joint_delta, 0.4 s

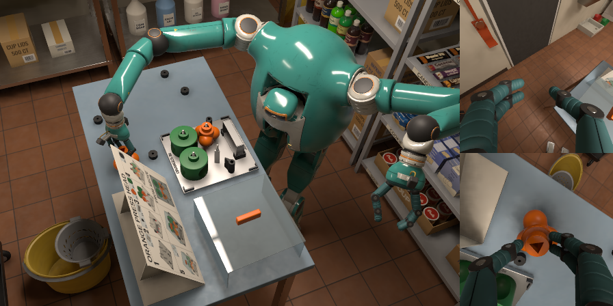R joints 82 62 -73 66 -86 86 -70, 559 -362 87, -1 0 -100, 3 -100 0, 40, tips 0 -29 146, 12 28 147, -12 28 147. L joints 76 119 -46 112 -86 71 -49, 424 503 379, 65 20 -74, 31 -95 1, 39, tips 0 29 146, 12 -27 147, -12 -27 147. Torso joints 487. Base. Camera 1134 508 1376, -50 -35 -79, -61 79 3

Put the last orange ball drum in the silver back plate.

R500500500500500500500474t500530489i500476493m500476492 L500500500500500500500501t500500500i500500500m500500500 B500500500
